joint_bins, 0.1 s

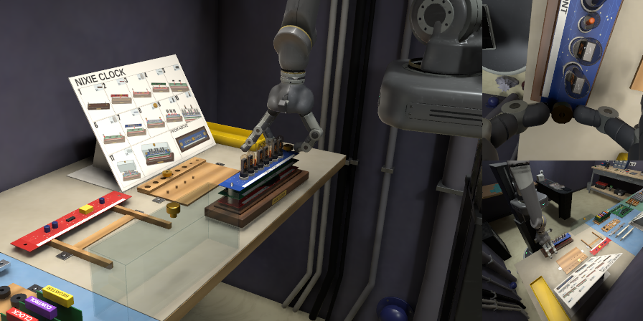R joints 29 36 5 136 -20 11 -8, 384 -150 89, 0 0 -100, 100 -7 0, 27, tips 0 -27 157, 30 106 172, 0 23 160, -30 108 170. Torso joints 890. Base. Camera 136 1078 541, 27 -89 -36, -95 -30 3

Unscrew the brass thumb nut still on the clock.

123 128 123 128 148 128 151 44 128 131 128 128 133 124 128 126 128 128 135 123 128 128 128 128
